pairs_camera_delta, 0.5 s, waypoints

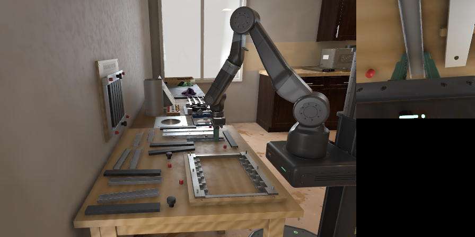R 202 104 1197, 2 96 29, -1 -29 96, 29. Base. Camera 464, -3 -96 -29

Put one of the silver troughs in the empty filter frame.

position x=+1 y=-36 z=-29 grip=-29 | base forward=+0 left=+0 turn_left=+0.0
